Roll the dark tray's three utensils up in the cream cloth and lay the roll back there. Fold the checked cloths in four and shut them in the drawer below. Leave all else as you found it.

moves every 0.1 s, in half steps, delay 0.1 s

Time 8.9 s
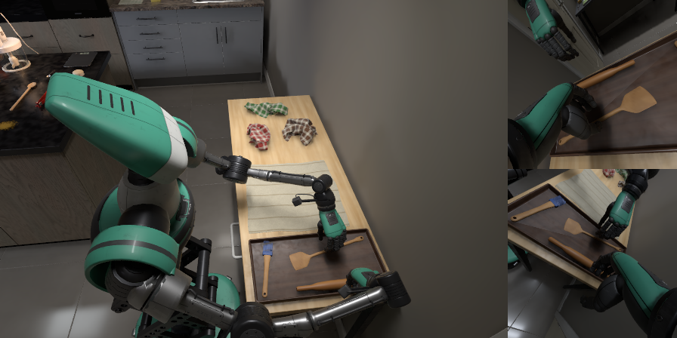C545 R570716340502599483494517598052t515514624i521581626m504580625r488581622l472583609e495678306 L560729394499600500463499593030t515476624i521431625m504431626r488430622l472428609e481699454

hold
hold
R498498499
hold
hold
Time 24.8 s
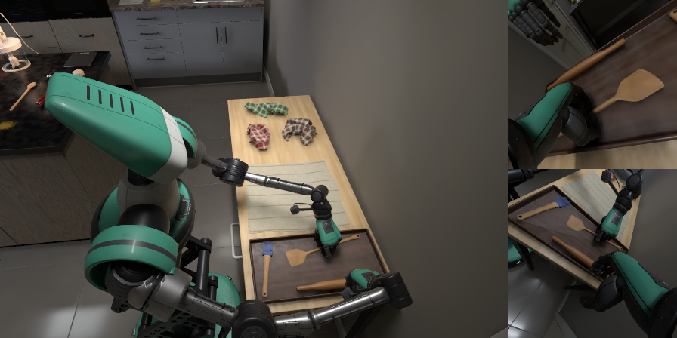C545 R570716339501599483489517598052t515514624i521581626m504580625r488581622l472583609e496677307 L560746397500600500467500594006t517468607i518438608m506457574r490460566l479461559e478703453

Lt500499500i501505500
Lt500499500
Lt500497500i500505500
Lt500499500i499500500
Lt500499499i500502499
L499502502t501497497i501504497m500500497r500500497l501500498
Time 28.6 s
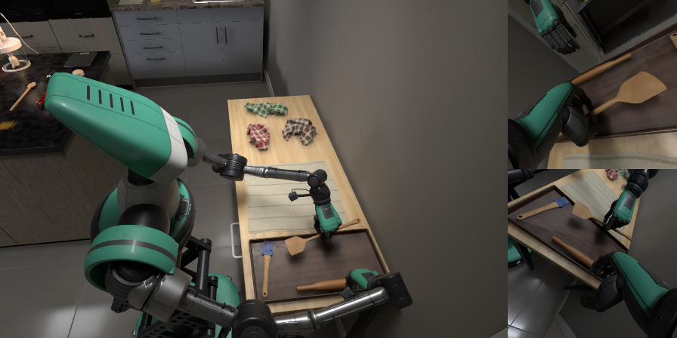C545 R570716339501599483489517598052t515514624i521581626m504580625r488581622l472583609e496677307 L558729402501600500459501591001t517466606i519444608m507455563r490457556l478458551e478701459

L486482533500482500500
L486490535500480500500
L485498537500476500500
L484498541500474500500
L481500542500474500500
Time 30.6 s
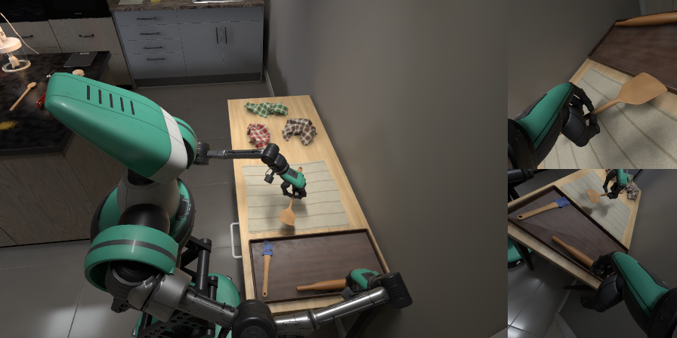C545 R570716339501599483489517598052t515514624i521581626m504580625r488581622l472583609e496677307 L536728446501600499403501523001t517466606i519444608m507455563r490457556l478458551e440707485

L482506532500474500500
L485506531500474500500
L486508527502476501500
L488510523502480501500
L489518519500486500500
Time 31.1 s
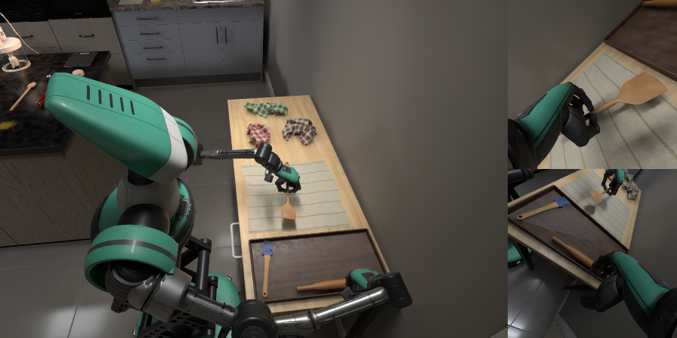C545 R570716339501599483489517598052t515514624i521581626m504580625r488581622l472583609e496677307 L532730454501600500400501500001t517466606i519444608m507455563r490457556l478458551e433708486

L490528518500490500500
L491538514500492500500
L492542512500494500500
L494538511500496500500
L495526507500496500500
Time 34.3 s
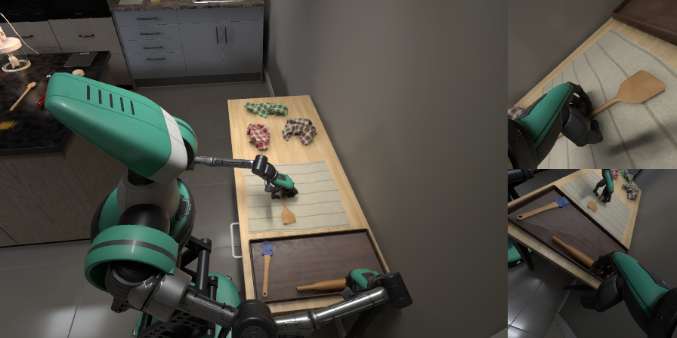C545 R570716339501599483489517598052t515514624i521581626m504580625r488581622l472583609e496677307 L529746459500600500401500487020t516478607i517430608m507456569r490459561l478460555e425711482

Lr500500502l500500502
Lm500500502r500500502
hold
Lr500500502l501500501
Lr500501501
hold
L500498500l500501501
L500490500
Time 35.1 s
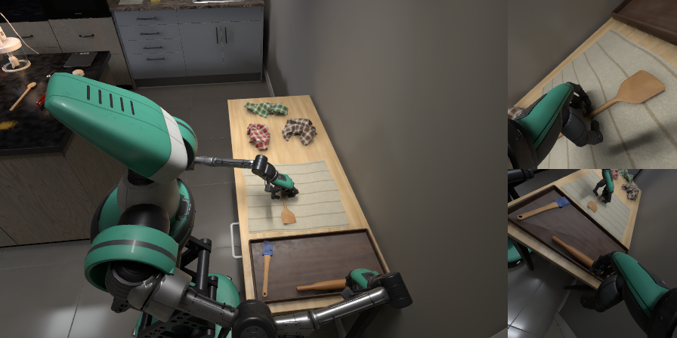C545 R570716339501599483489517598052t515514624i521581626m504580625r488581622l472583609e496677307 L529746459500600500401500487020t516478607i517428608m507456574r490460566l479460559e425711482

L498478499
L498466499
L498458495
L494458487499502502500
L492460476500504500500
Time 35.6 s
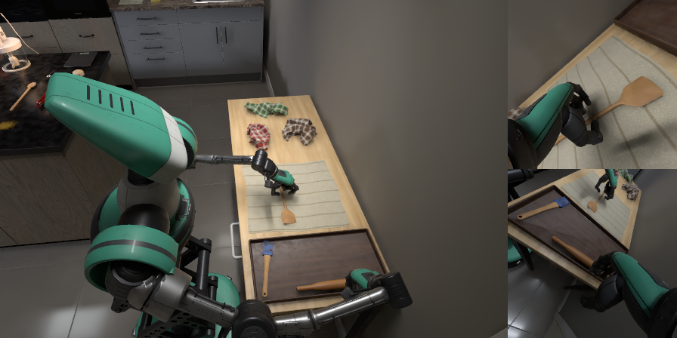C545 R570716339501599483489517598052t515514624i521581626m504580625r488581622l472583609e496677307 L529739458500600500401500487020t516478607i517428608m507456574r490460566l478461559e426710483

L486464457500506500500
L479466433500508500500
L474468410500508500500
L471472396500508500500
L470478392500508500500
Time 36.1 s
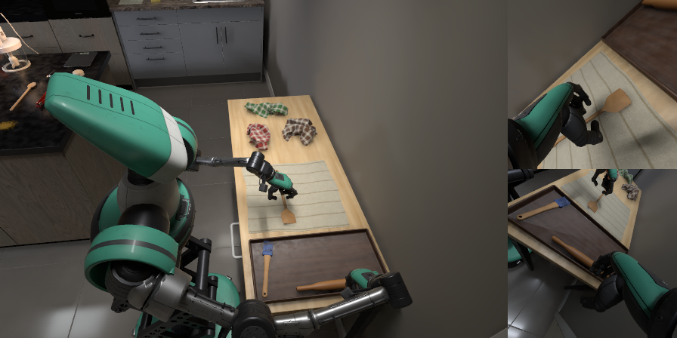C545 R570716339501599483489517598052t515514624i521581626m504580625r488581622l472583609e496677307 L525731445500600500400500492020t516478607i517428608m507456574r490460566l478461559e430711481

L468482391499508502500
L469490396499508502500
L470496398500508500500
L470502398498508499500
L467506395498510499500
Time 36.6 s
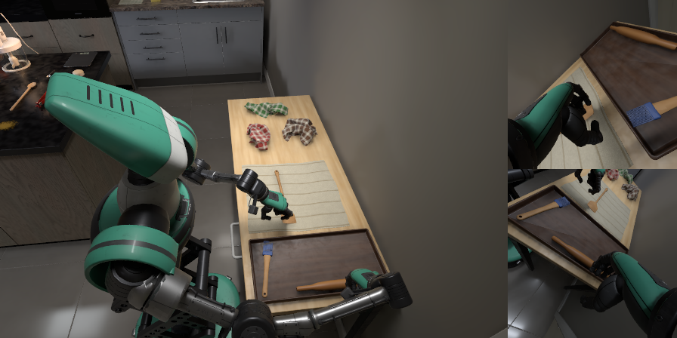C545 R570716339501599483489517598052t515514624i521581626m504580625r488581622l472583609e496677307 L517727415500600501400500500020t516478607i517428608m507456574r490460566l478461559e438717470

L466510397499510502500
L469512400499510502500
L475514415500508500500
L480518431498508499500
L487524453498506499500
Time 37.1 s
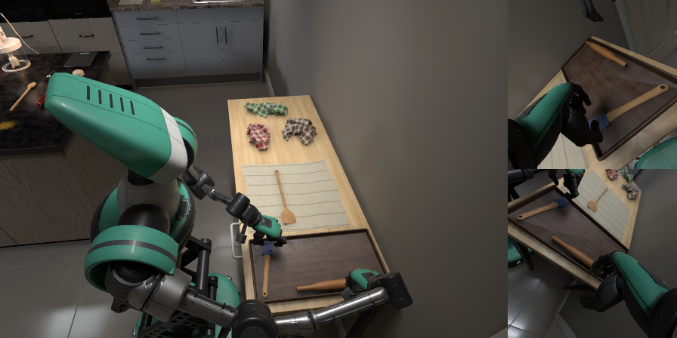C545 R570716339501599483489517598052t515514624i521581626m504580625r488581622l472583609e496677307 L510731390500600501400500507020t516478607i517428608m507456574r490460566l478461559e443721455

L492532468
L498532482500502500500
L498528493
L499516497
hold
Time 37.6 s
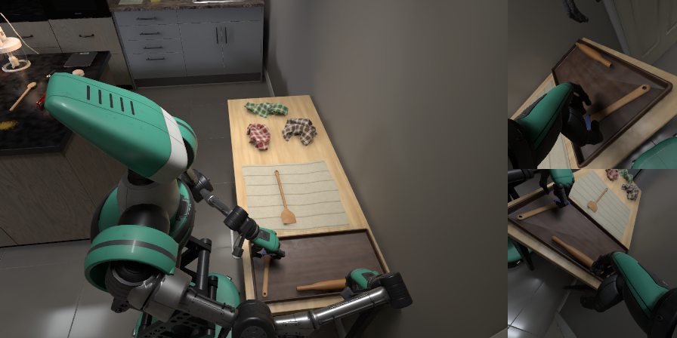C545 R570716339501599483489517598052t515514624i521581626m504580625r488581622l472583609e496677307 L509737384500600500401500510020t516478607i517428608m507456574r490460566l478461559e442722452

hold
hold
L500504500
L502508501
L502510501
L501510503
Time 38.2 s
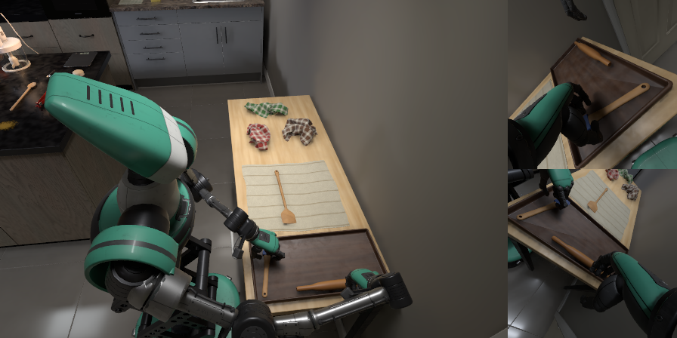C545 R570716339501599483489517598052t515514624i521581626m504580625r488581622l472583609e496677307 L509739384500600500401500510020t516478607i517428608m507456574r490460566l478461559e441722452

L500512500
L500512500
L502512501
L502512501
L502512501
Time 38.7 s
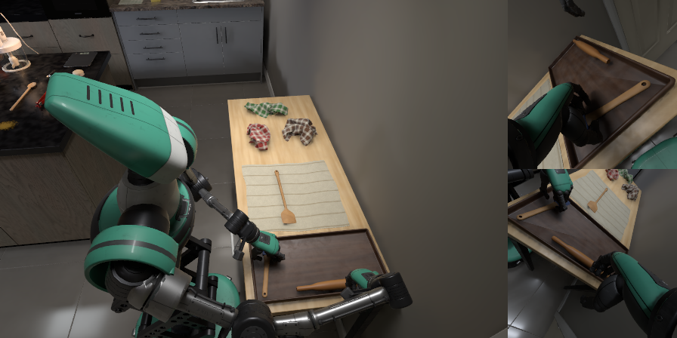C545 R570716339501599483489517598052t515514624i521581626m504580625r488581622l472583609e496677307 L509742384500600500401500510020t516478607i517428608m507456574r490460566l478461559e440722453

L500510500498500499500
L500510500
L500510500
hold
Lt500501500
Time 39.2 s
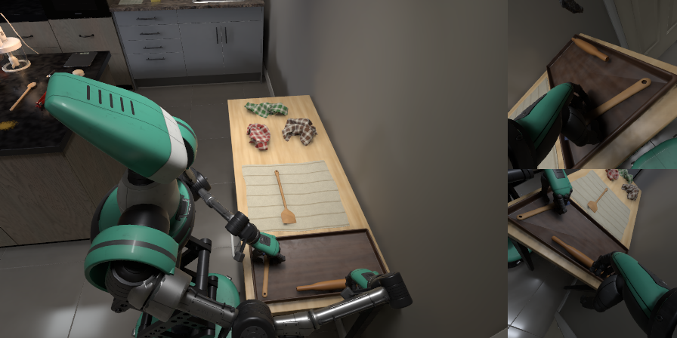C545 R570716339501599483489517598052t515514624i521581626m504580625r488581622l472583609e496677307 L510745384500600499401500510020t516477607i517428608m507456574r490460566l478461559e439723454

hold
hold
Lt501502500
L500502500
hold
L498502499
hold
L498502499
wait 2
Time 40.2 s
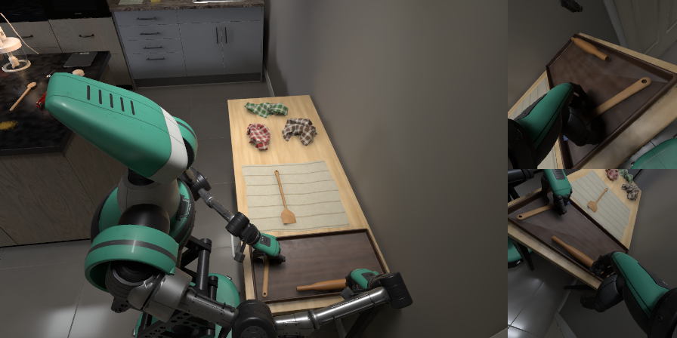C545 R570716339501599483489517598052t515514624i521581626m504580625r488581622l472583609e496677307 L510746384500600499401500510020t517478606i517428608m507456574r490460566l478461559e439723454

hold
Lt501498500i501504500
Lt501496500i501505500
Li501505500
Lt500497500i500505500
Lt500498500i501505500
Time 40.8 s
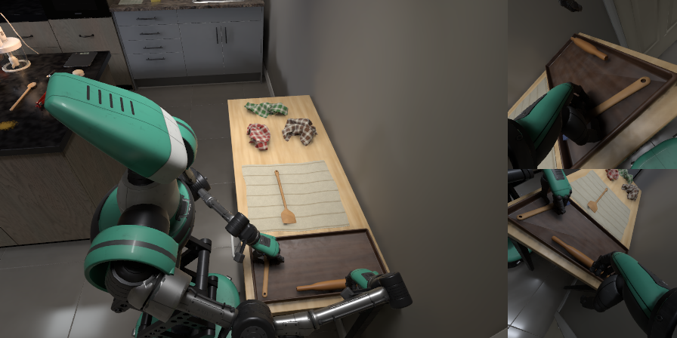C545 R570716339501599483489517598052t515514624i521581626m504580625r488581622l472583609e496677307 L510746384500600499401500510015t518475606i518433608m507456574r490460566l478461559e439723454

Lt500498500i501505500
Lt500497500i501505500
Lt500496500i500505500
Lt500500499i500501500
Lt500498499i500503498l500500499
L499502502t501495497i501505496m500500497r500500497l501500497
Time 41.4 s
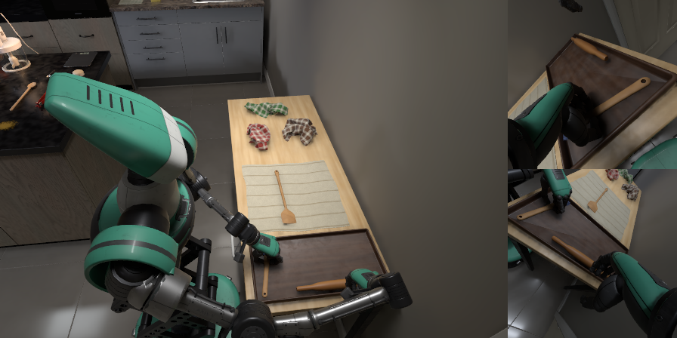C545 R570716339501599483489517598052t515514624i521581626m504580625r488581622l472583609e496677307 L510746384500600499401500510009t517472607i518439609m507456574r490460566l478461559e439723454

Lt500494498i501506496
L500502500m500500497r500500497l501499497
Lt500496498m500500497r500500497l501499497
Lm500500497r500500497
Lm500500497r500500497l500500498
Lm500500497r500500497l500500498
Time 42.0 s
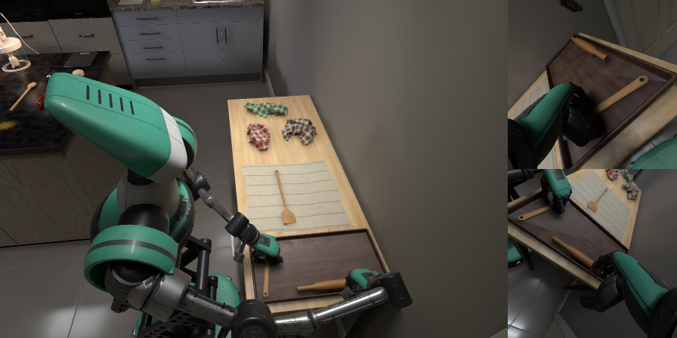C545 R570716339501599483489517598052t515514624i521581626m504580625r488581622l472583609e496677307 L510746384500600499401500510008t518470606i518438608m507456569r490460561l479460555e439723454

hold
Lm500500497r500499498l500499498
hold
hold
L500494500m500499498r499499499l500499499
L500488500
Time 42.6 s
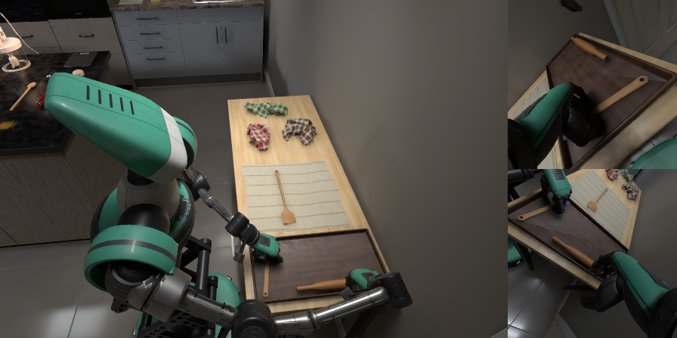C545 R570716339501599483489517598052t515514624i521581626m504580625r488581622l472583609e496677307 L510746384500600499401500510008t518470606i518438608m507456564r491459558l479459552e439723454

L502484501
L500484500i501508496r500499499
L500482500
L498482499
L500482500
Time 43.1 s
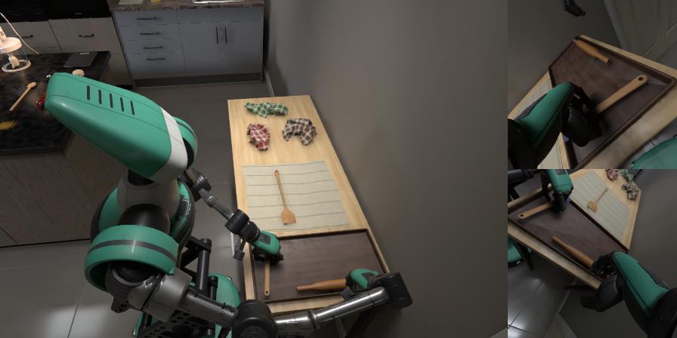C545 R570716339501599483489517598052t515514624i521581626m504580625r488581622l472583609e496677307 L510742384500600499401500510009t518471607i518438608m507455563r490458556l478459551e440723453

L500484500t499496497r500499499
L500484500
L500484500
L500482500
L500484500502498501500
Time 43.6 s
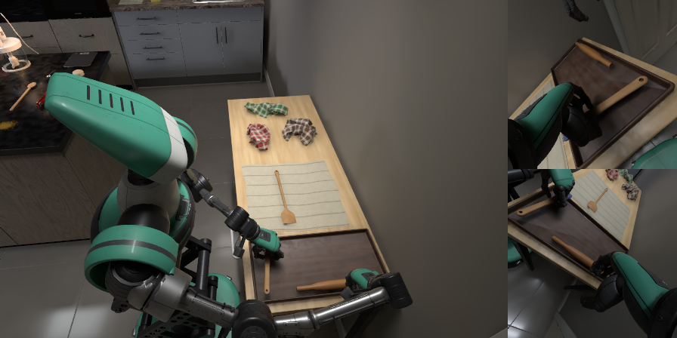C545 R570716339501599483489517598052t515514624i521581626m504580625r488581622l472583609e496677307 L510739384500600499401500510009t518471607i518438608m507455563r490457556l478459551e441723452

L500488500
hold
hold
hold
R499500504 L500494511
R500500506 L505484523
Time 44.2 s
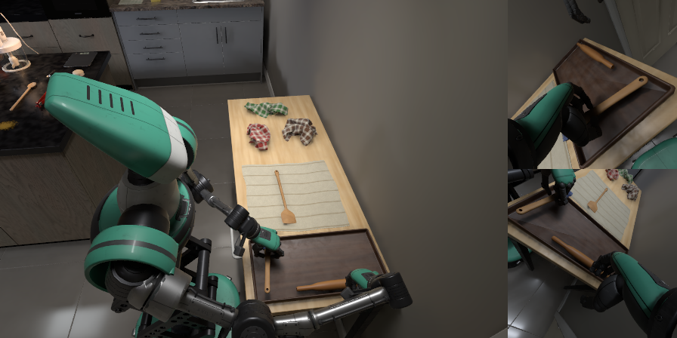C545 R570716339501599483489517598052t515514624i521581626m504580625r488581622l472583609e496677307 L510736384500600500400500509009t518471607i518438608m507455563r490457556l478459551e442723451

R500502511 L507476534500498500500
R500504513 L508472543
R499504515 L510478550500496500500
R498504516 L511484555
R500504517 L513492560500496500500
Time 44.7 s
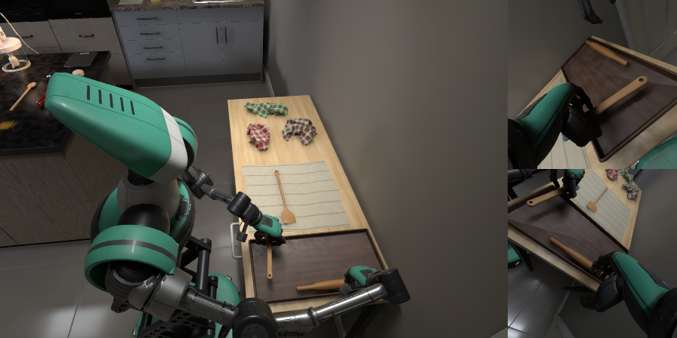C545 R570717342501599483489517598052t515514624i521581626m504580625r488581622l472583609e496678308 L511731393500600500400500508009t518471607i518438608m507455563r490457556l478459551e442722456

R500506517 L514498564500494500500
R500506519 L513500570500494500500e482486551
R500508519 L513500577501494498500
R502508520 L514500581501494498500t498496497
R501506522 L515502584500494500500
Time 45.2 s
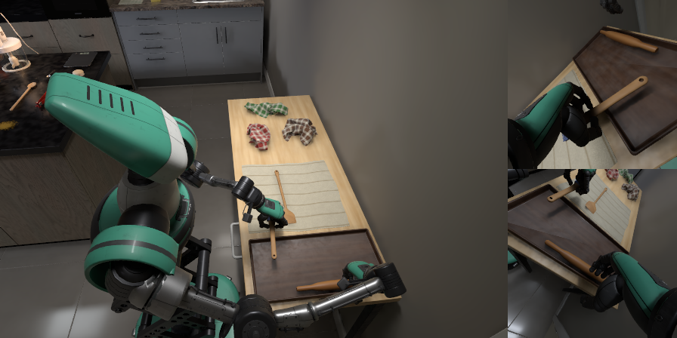C545 R570719347501599483489517598052t515514624i521581626m504580625r488581622l472583609e496679311 L515730412500600500400500503009t518471607i518438608m507455563r490457556l478459551e437718467

R501506522 L514502586500494500500
R501508522 L514502588502494501500
R500510519 L514504588502494501500
R499510521 L516504588500494500500
R499510521 L514504586500494500500
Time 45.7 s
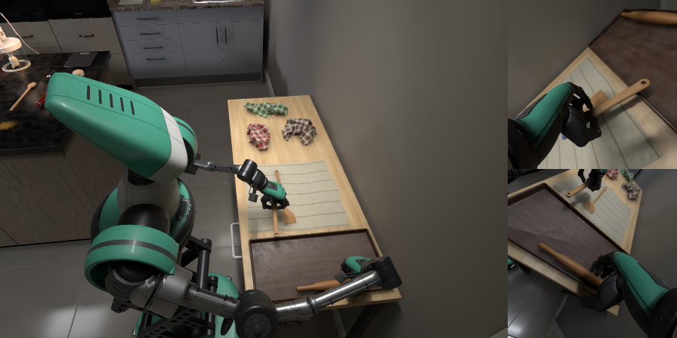C545 R570721352501599483489517598052t515514624i521581626m504580625r488581622l472583609e497679314 L518731435500600500400500498009t517471607i518438608m507455563r490457556l478459551e429713480

R501508522 L514502581500494500500
R502510518 L513504577500494500500
R502510518 L513504572501494498500
R500510517 L511506565503494499500
R499510515 L509504558502494501500
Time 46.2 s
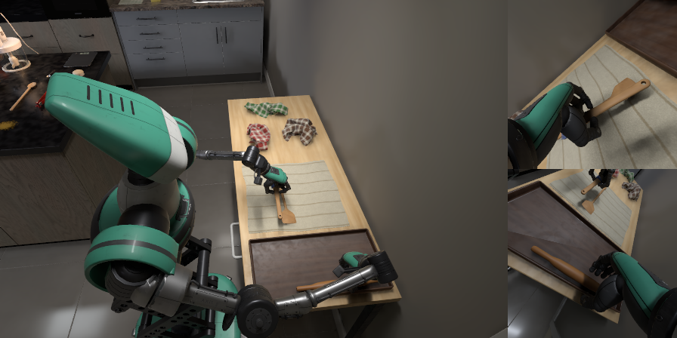C545 R570724357501599483489517598052t515514624i521581626m504580625r488581622l472583609e497680317 L521732453500600500400500493009t517471607i518438608m507455563r490457556l478459551e422707487

R500510513 L508504549
R500512513 L507508541500496500500
R500512511 L508514532500496500500
R499512508 L506522530
R499512508 L504530525500498500500
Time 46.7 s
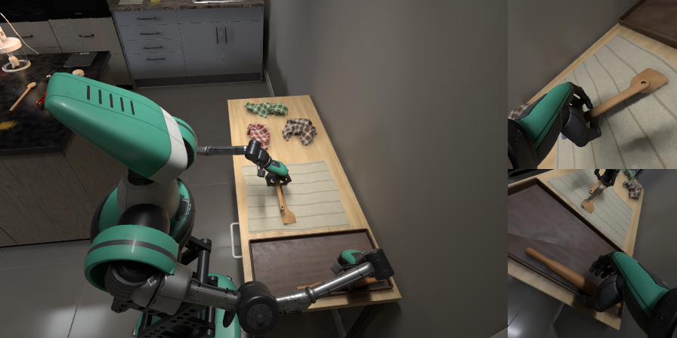C545 R570727361501599483489517598052t515514624i521581626m504580625r488581622l472583609e498680320 L523734466500600500401500489009t517471607i518438608m507455563r490457556l478459551e420705489

R499512508 L502538520
R500510506 L502532513501498498500
R499506504 L502522507
R499504502 L501510503
L500504500
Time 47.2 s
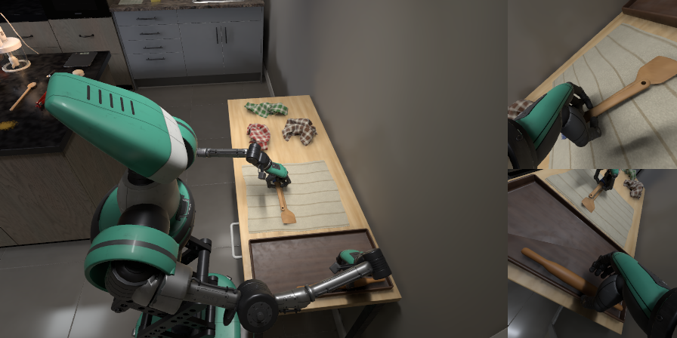C545 R570730362501599483489517598052t515514624i521581626m504580625r488581622l472583609e497681321 L524742470501600500401501488009t517471607i518438608m507455563r490457556l478459551e417705488

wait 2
L498500499
L498504499499500502500
L498506499
L500506500
L500508500
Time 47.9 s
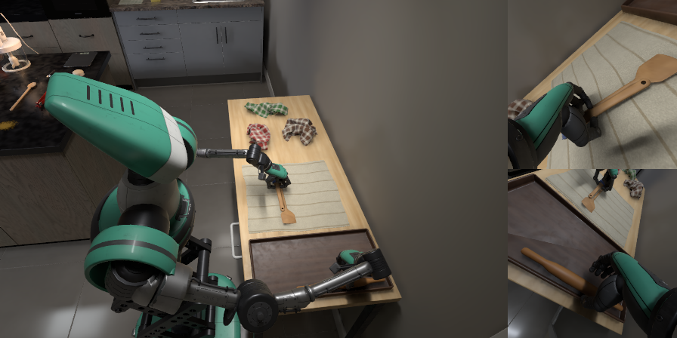C545 R570730362501599483489517598052t515514624i521581626m504580625r488581622l472583609e497681321 L524743470500600500401500488009t517471607i518438608m507455563r490457556l478459551e417706487

L498508499
L498506499
L500498500i501507497
hold
hold
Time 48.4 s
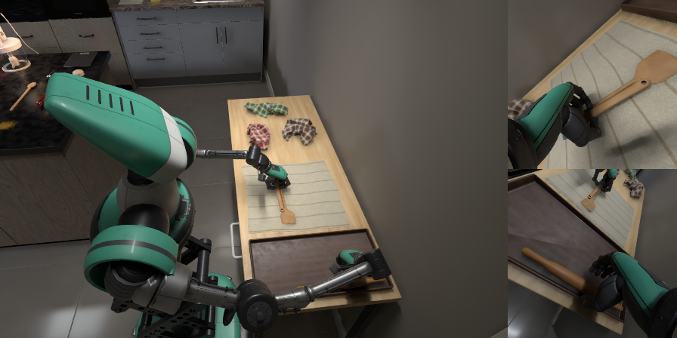C545 R570730362501599483489517598052t515514624i521581626m504580625r488581622l472583609e497681321 L524744470500600500401500488009t517471607i518438608m507455563r490457556l478459551e417706487

hold
hold
hold
Lt499497498i501505498
Lt500499499i501502499
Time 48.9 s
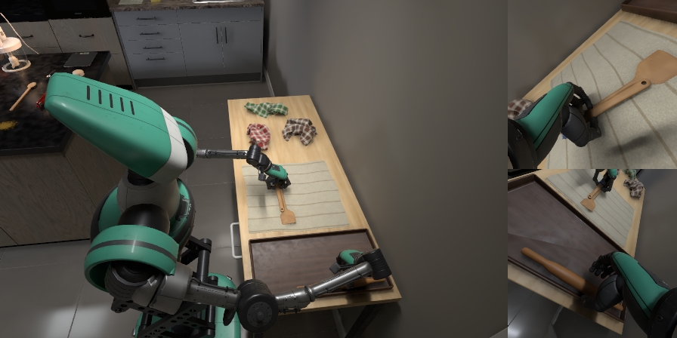C545 R570730362501599483489517598052t515514624i521581626m504580625r488581622l472583609e497681321 L524744470500600500401500488009t517471607i518438608m507455563r490457556l478459551e417706487

Lt500501500i500499500
Lt500502500
Lt500503500i499498500
Lt500504500i499495500m500501502r500501502l500501501
Lt500505500i499493500m500501506r500501504l500501503
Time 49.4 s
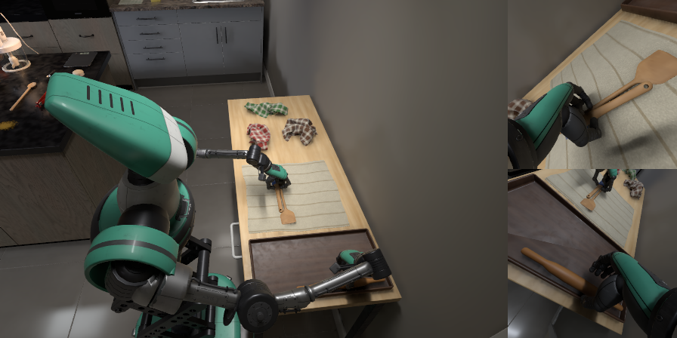C545 R570730362501599483489517598052t515514624i521581626m504580625r488581622l472583609e497681321 L524744470500600500401500488011t517472607i518437608m507455563r490457556l478459551e417706487

Li499494499m500502507r500502508l500501503
Lm500501507r500501506l501501505
Lt500500499m500500506l500501504
Lr500500502l500500503
Lr500500502l500500502
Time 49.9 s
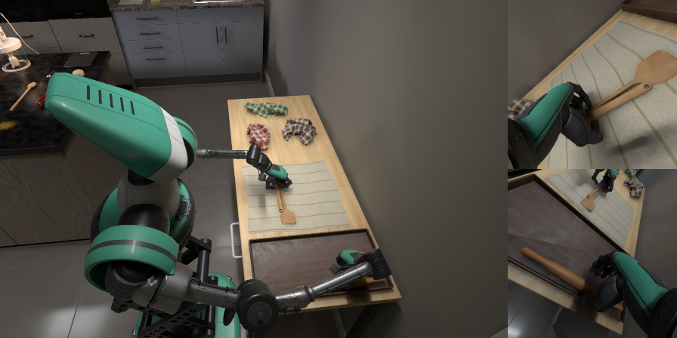C545 R570730362501599483489517598052t515514624i521581626m504580625r488581622l472583609e497681321 L524744470500600500401500488019t517477607i517430607m507457571r490460563l478460555e417706487

Lr500500502
Lr500500502l501500501
Ll501500501
R500500500 L500498500
R500504500504500499500 L498490499l500501501
R500510500506500500500 L498480499
R499518497510500501500 L499466502
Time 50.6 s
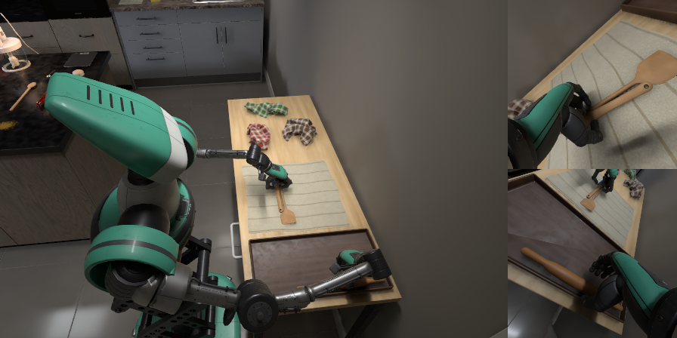C545 R570730362502599484489516598052t515514624i521581626m504580625r488581622l472583609e497681321 L524743470500600500401500488018t517477606i517429607m507457574r490460566l479461559e417706487

R500520500513500500500 L501456504
R501518498511500500500 L500448511
R501512498506500500500 L502444518
R498512499504500499500 L504442531500502500500
R499510502504500499500 L504440544500504500500
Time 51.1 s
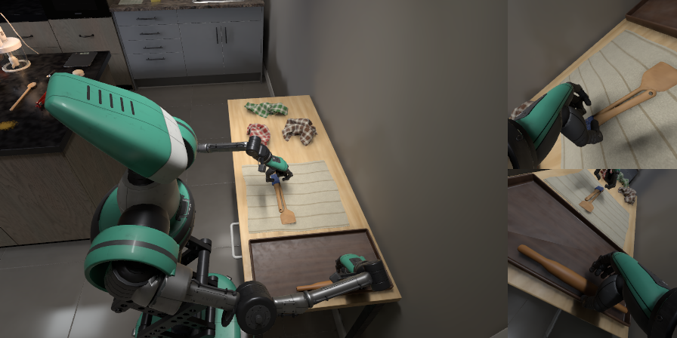C545 R570735362501600492489508599052t515514624i521581626m504580625r488581622l472583609e497683321 L524732472500600500401500488018t517477606i517429607m507457574r490460566l479461559e419703490

R500510500504500501500 L505436557
R500506500504500501500 L505436565500502500500
L505446557
R501500498503500499500 L504460542500502500500
R501500498 L502478524
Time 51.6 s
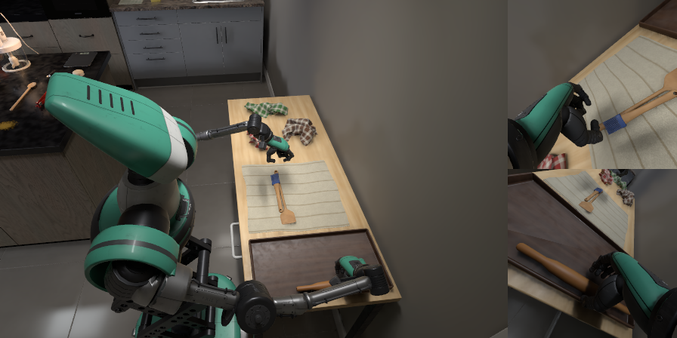C545 R570737362500600495489505599052t515514624i521581626m504580625r488581622l472583609e496683321 L525716486500600500401500490018t517477606i517429607m507457574r490460566l479461559e422698496

hold
hold
hold
R499498502502500501500
R498500506
R499502510502500501500
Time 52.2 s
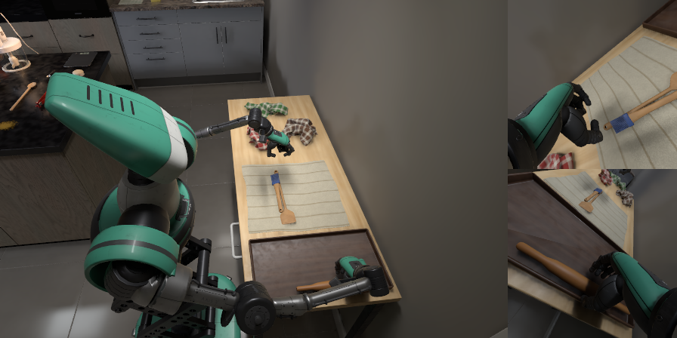C545 R570737362501600496489504599052t515514624i521581626m504580625r488581622l472583609e496684321 L525714489500600500400500490018t517477606i517429607m507457574r490460566l479461559e422696496

R498504512502500501500
R499504510504500501500
R499506508504500501500
R498508506504500501500
R500500500500500500500t500504500
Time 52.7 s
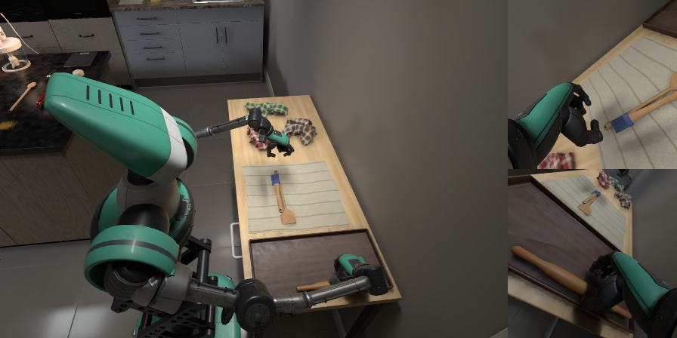C545 R570737365500600499489501599055t515510624i521581626m504580625r488581622l472583609e496683322 L525713489500600500400500490018t517477606i517429607m507457574r490460566l479461559e422696496

R501500498500500500500t500505500
R501500498t500505500
Rt500501500
hold
Rt500499500
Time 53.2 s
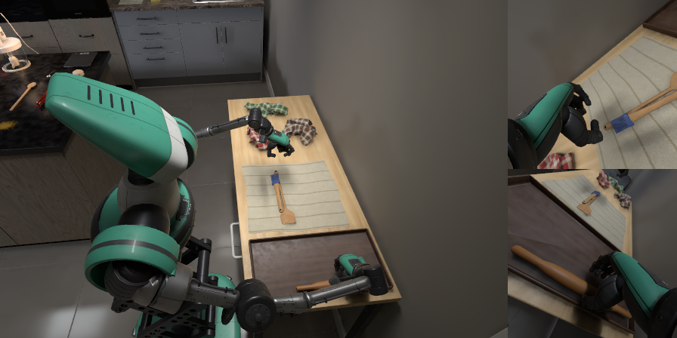C545 R570737365500600499489501599051t515514624i521581626m504580625r488581622l472583609e496684322 L525714489500600500400500490018t517477606i517429607m507457574r490460566l479461559e422697496

hold
R499500497502498501500
R500502494
R500502494503500499500
hold
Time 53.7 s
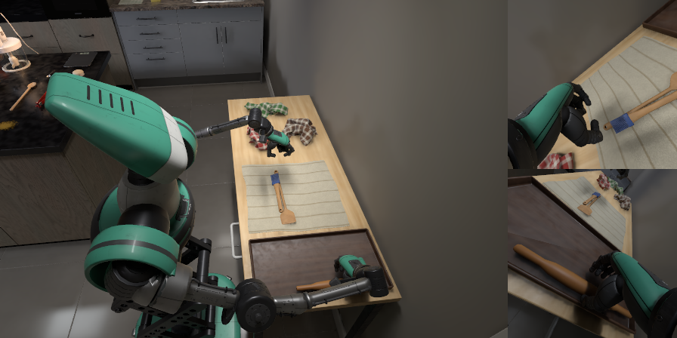C545 R570737364500600500488500599051t515515624i521581626m504580625r488581622l472583609e496683322 L525714489500600500400500490018t517477606i517429607m507457574r490460566l479461559e422696496

R499506497t500498500
R501508498
R501508498t500496500
R501508498
R501508498t500495501
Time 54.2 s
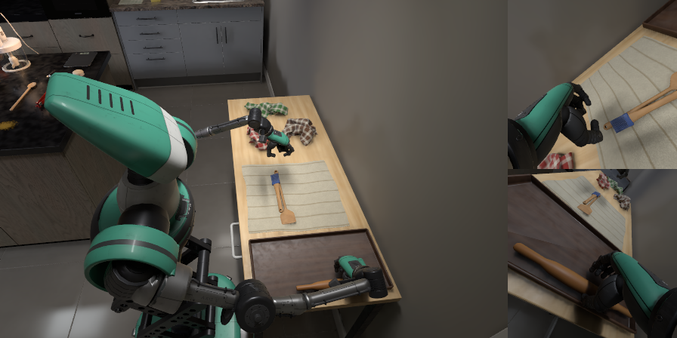C545 R570738364500600501489499599049t515516624i521581626m504580625r488581622l472583609e496684322 L525714489500600500400500490018t517477606i517429607m507457574r490460566l479461559e422696496

R501500498t500494501
hold
Rt499493500
Rt499494500
hold
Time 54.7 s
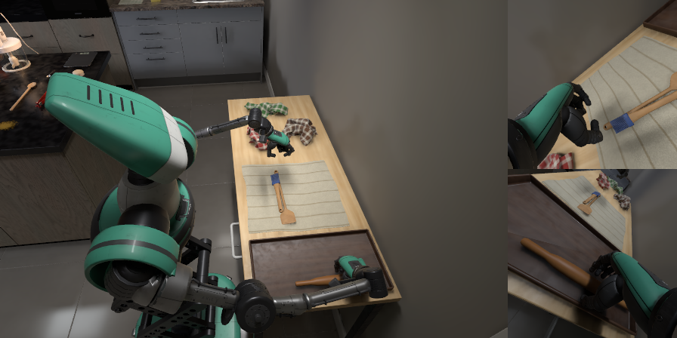C545 R570738364500600501489499599052t515514625i521581626m504580625r488581622l472583609e496684322 L525714489500600500400500490018t517477606i517429607m507457574r490460566l479461559e422696496

hold
hold
hold
hold
Rt499498500
